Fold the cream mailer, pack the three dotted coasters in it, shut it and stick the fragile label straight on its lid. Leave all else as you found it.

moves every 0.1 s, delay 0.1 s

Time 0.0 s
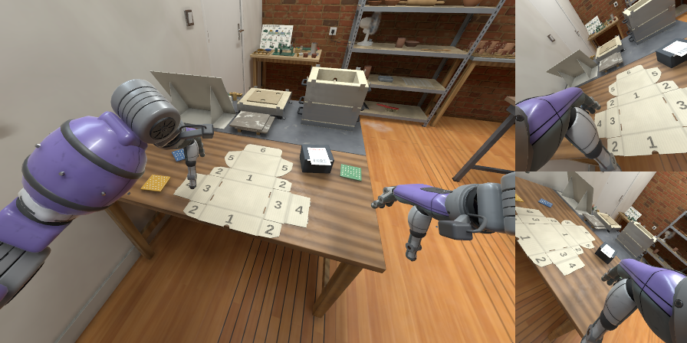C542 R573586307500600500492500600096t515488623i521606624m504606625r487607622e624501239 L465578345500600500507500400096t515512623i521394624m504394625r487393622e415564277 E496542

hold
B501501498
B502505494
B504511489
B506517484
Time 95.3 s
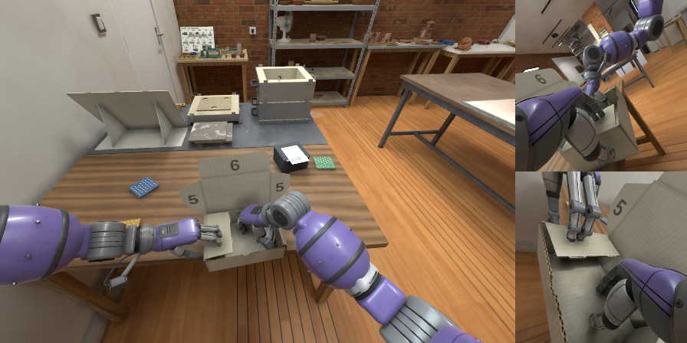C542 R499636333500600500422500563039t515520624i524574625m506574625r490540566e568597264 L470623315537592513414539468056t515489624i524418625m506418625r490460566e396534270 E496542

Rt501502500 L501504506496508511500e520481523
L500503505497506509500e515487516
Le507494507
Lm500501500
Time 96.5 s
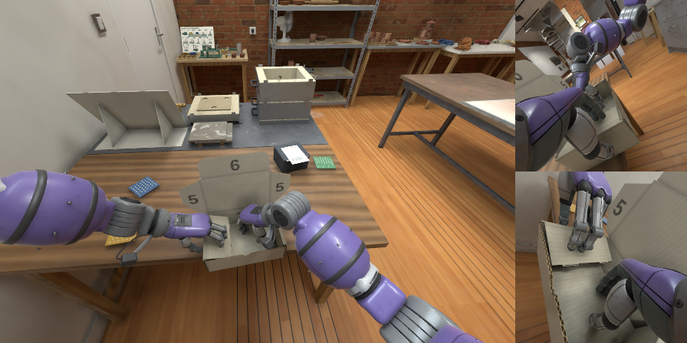C542 R499636333500600500422500563039t515520624i524574625m507574625r490540566e568596264 L471625318520598506405521476049t515483624i524421625m506417626r490460566e404528279 E496542

L501505503505499506500t500497500
L500506501505499508500t500497500
L500505501505499509500t500497500
L500506500504499509500t500497500
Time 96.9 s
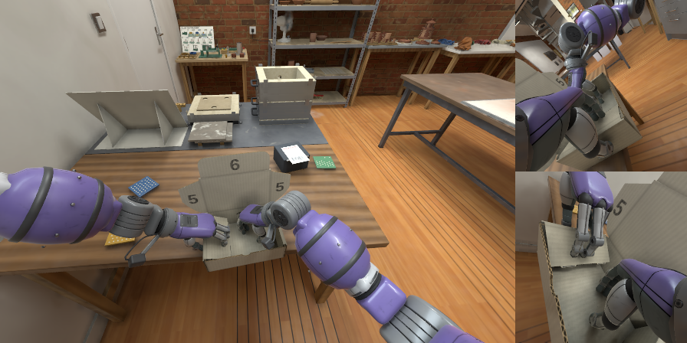C542 R499636332500600500422500563039t515520624i524574625m506574625r490540566e568597264 L471626319510599513404513475047t515479624i524419625m507416626r490460566e405527280 E496542

L499506500505499508500t500497500
L499506499505500507500
L498505499505500506500t500497500
L498505499505500504500
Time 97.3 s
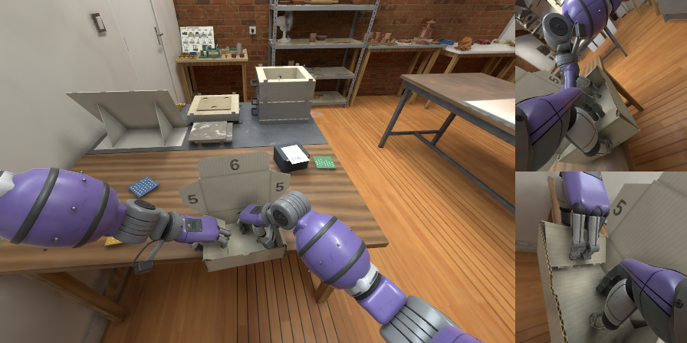C542 R499636332500600500422500563039t515520624i524574625m506574625r490540566e568597264 L471628319499598520403504475044t515477624i524419625m507416626r490460566e405526280 E496542

Rt501503501 L497505499505500503500t499497500
L497504499506500501500
L497503499504500501500t500498500
R501509499t501502500 L496503500501502503500t500497500
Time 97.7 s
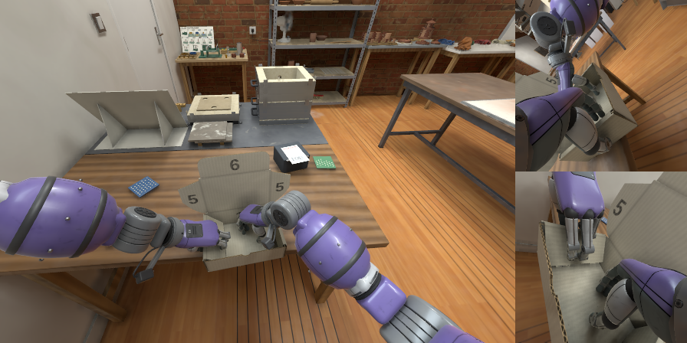C542 R500636332500600500422500563038t515521625i524573625m506574625r490540566e568596264 L470629319496596528403503475041t515473624i524419625m507416626r490460566e402530277 E496542

Ri500501500 L496502500499504506500i500501500
L496501500499505506500t500498500i500501500
L497501500499504505500t500498500i500501500
Lt500498500i500501500
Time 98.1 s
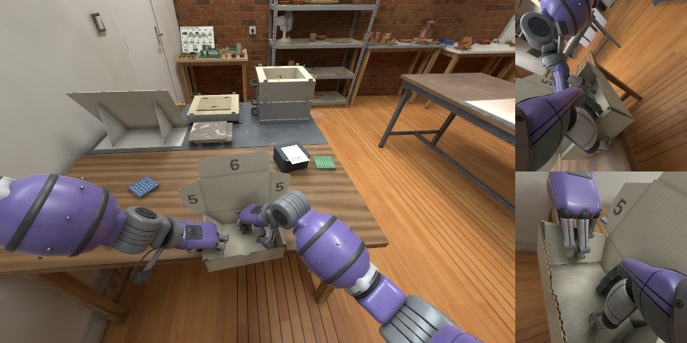C542 R499636332500600500422500563038t515520625i524573625m506574625r490540566e567596264 L468629318491596528402496481040t515471624i523416625m507416626r490460566e406525281 E496542

L499501501500500497500t500498500i501500500
R501509499500501500500t501501500 L498501500501500489500t500498500
L497501500503500484500
L496501500504500482500t500498500i500501500
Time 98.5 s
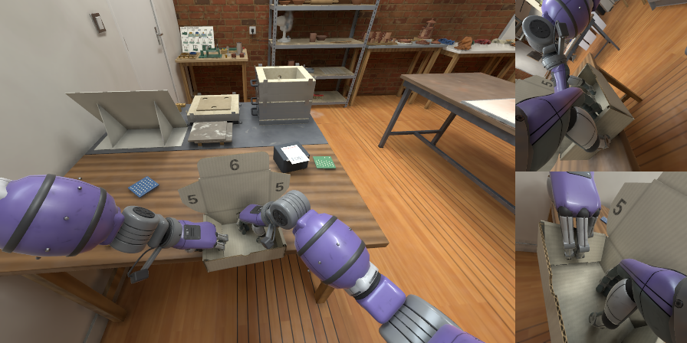C542 R499636332500600500423500564038t515520625i524573625m506574625r490540566e567597264 L468630318500596529402505481038t515468624i524414625m507416626r490460566e399533274 E496542

L495501500504500482500i500501500
Rt501502500i500502501 L495501500503500482500
L495501501503500485500t500498500i500501500
Ri500503501 L496501501
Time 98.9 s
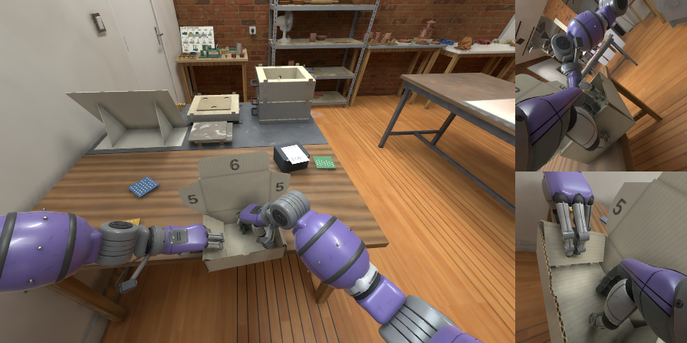C542 R499636332500600500423500564038t515520624i524572625m506574625r490540566e568597264 L468630318524591533407531482038t515467624i524414625m507415626r490460566e391547261 E496542

Ri500503500 L497500501501500497500
Lt500498500i500501500
Ri500504500 L500501501499500502500
L501501501498500508500
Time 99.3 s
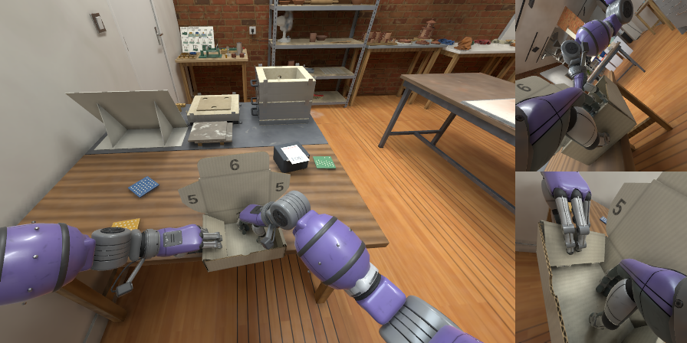C542 R499636332500600500423500564038t515520624i524573625m506574625r490540566e567597264 L467629318528590534408535483036t516465624i524413625m507415626r490460566e391547260 E496542

L502501501496500512500t499498500
Ri501503501 L503501502496500514500
L503502502496501514500t500498500
L502502502495501513500t501496498i499504500m500503499
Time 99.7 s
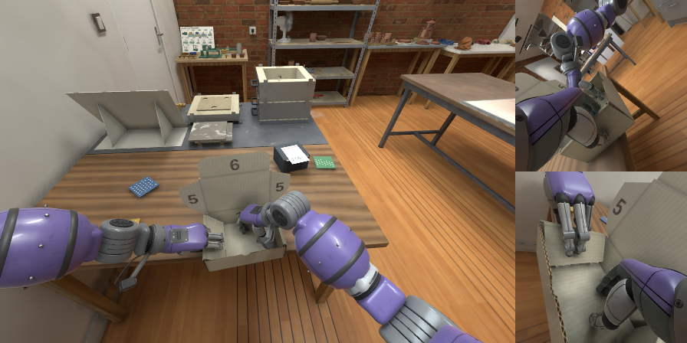C542 R499636332500600500423500564039t515520624i524573625m506574625r490540566e568597264 L467630318512595530403518482035t515464625i524413625m506415626r490460566e396536271 E496542

L501502502494500511500t502482492i499512500m500511498r500500498
L500504502492500507500t504469484i498519499m499518496r500500497
L500505503490501503500t505466481i499520498m499518496r500500497
L501505503490501502500t505468482i499516497m499514496r500500497e517493514
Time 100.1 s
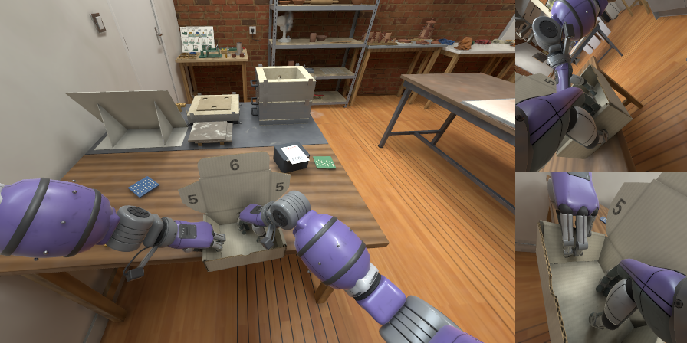C542 R500636333500600500423500564039t515520624i524573625m506574625r490540566e568597264 L467631319499598521402503481017t515457622i523424625m506426624r490459563e406526281 E496542

Ri500504500 L500506503490500502500t505467481r500499497e512499509
Rt500502500 L500507502m500511497e508502506
L500507501496499500500t505466481r500499498
Lt505467481i499514497m500512497r500499498
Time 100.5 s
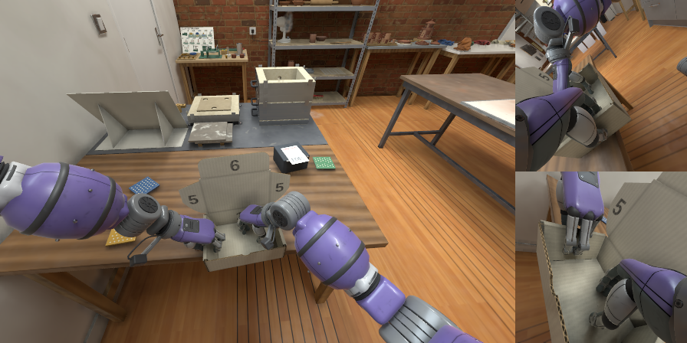C542 R500637333500600500423500564039t515521624i524575625m506574625r490540566e567597264 L467631319497599512402500482017t515457622i523425625m506427623r490458559e408526283 E496542

Rt501501500
Lt504469483i499513497r500499498
Ri501502501 Lt503476489i499508499m500508499r500500498
Lt502484493i500504499m500503500e498510499
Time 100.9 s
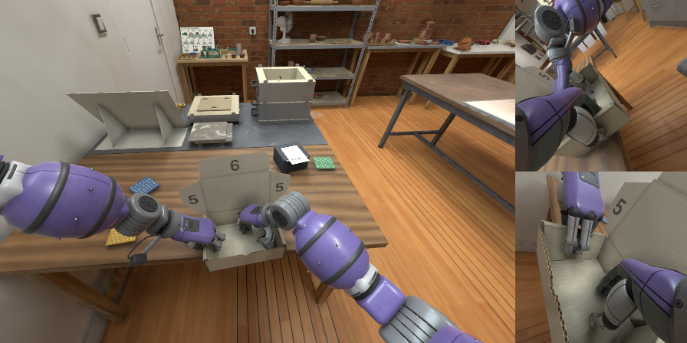C542 R500636333500600500423500564039t515520624i524574625m506573625r490540566e567597264 L467631319498599511402500482017t515457623i523425625m506426623r490456557e408526283 E496542

Rt501501501 Lt501489496i500501500m500501501
Lt501491497i500499500m500499501e496512497
Lt500494498i500499500m500499501
Ri500502500 Lt500495498i500498500m500499500e494514495
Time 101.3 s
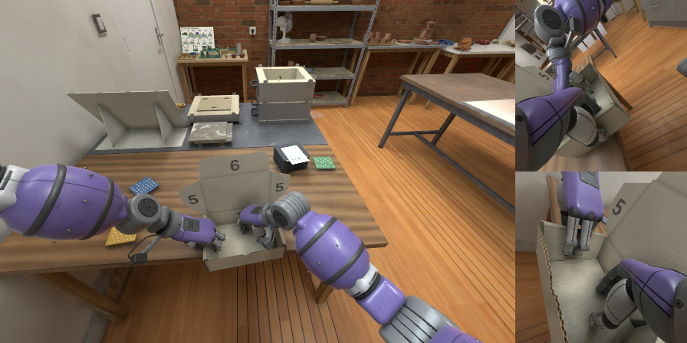C542 R500636333500600500423500564039t515520625i524574626m506574625r490540566e567597264 L467631319497599511402499482019t516458623i523423625m506425624r490456556e407528282 E496542

R501509499 Lt500496499m500499500
Lt500496499m500499500e492516493
Ri500501500 Lt500497499i500499500r500501501e490519491
Rt501500500 Lm500499500r500502502e490520490
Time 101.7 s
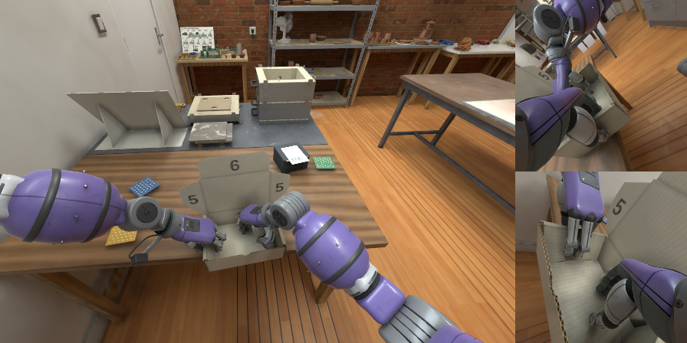C542 R499636333500600500423500564039t515521625i524574625m506574625r490540566e567597264 L467631319497599511402500482023t515460624i523421625m506423624r490456555e403532279 E496542

Lr500502503e491521489
Lt500497499e491522488
L499507500r500501503e491524487
Ri500501501 Lr500500503e492526486
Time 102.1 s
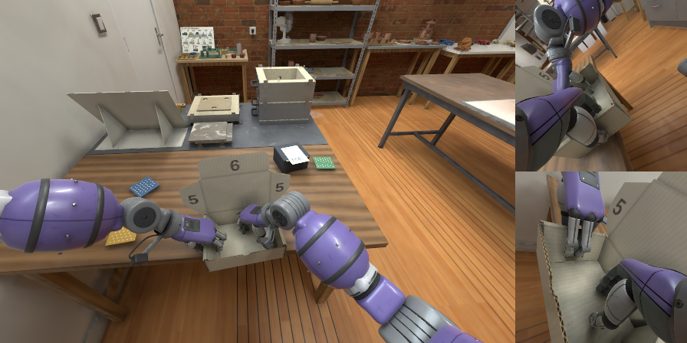C542 R499636333500600500423500564039t515520624i524574625m506574625r490540566e567597264 L467631319498599511402500482025t515461624i523421625m506422624r490458556e399539274 E496542

L499506500498500500500e493526485
Ri500500501 Lr500500503e495526486
Li501500500e496526486
Ri500501500 Le498526486
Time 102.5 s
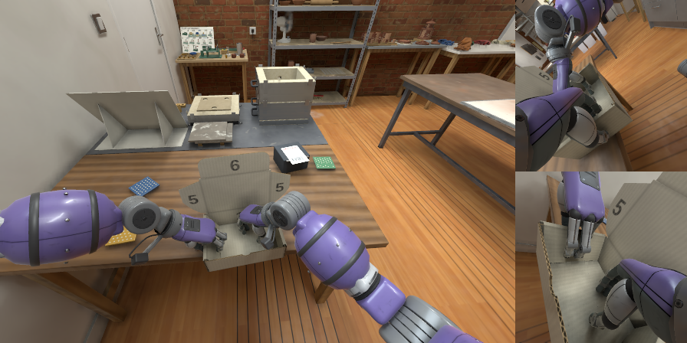C542 R499636333500600500423499564039t515520625i524573626m506574625r490540566e568597264 L467631319498599511402500482025t515461624i523420625m506422624r490458558e397549268 E496542

Rt501500500 Le499527485
Lr500500503e501526486
Le502526486
Le504527485
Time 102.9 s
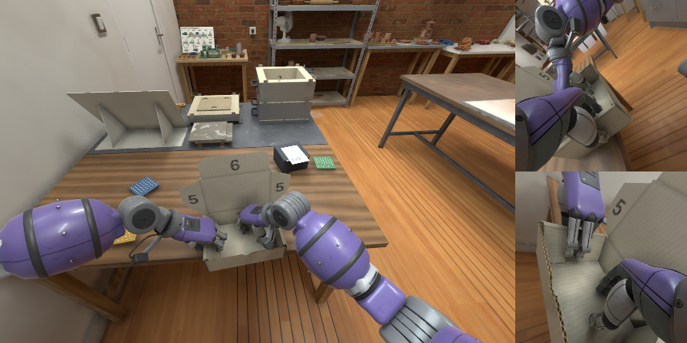C542 R499636333500600500423500564039t515519624i524574626m506574625r490540566e568597264 L468631319498599511402500482026t515462624i524420625m506422624r490458558e397559262 E496542

Li499500500e506526486
Rt501501500 Le508527486
L498506500500500501500e508525487
Ri501501500 L498505499502500503500e504515490
